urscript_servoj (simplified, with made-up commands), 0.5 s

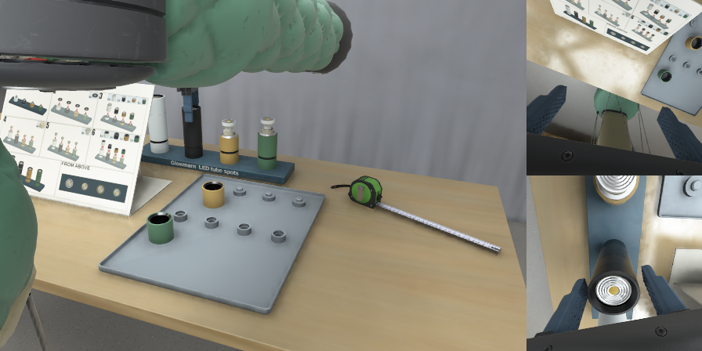R joints 79 17 -87 64 80 -85 132, 964 -22 148, 0 0 -100, -100 -9 0, 64. L joints 108 50 -88 122 -73 97 -107, 618 175 482, 0 0 -100, 0 -100 0, 110. Torso joints 814. Camera -150 -400 511, 89 14 -43, 16 -99 1
right: servoj([1.3773, 0.2989, -1.5172, 1.1255, 1.4000, -1.4787, 2.3099])
right: rq_move(106)
left: servoj([1.8797, 0.8797, -1.5444, 2.1373, -1.2704, 1.6854, -1.8634])
left: rq_move(0)
set_torso([0.814])

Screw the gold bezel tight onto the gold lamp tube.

right: servoj([1.4179, 0.3189, -1.4847, 1.1749, 1.4159, -1.5417, 2.2981])
left: servoj([1.8803, 0.8795, -1.5441, 2.1383, -1.2700, 1.6856, -1.8622])
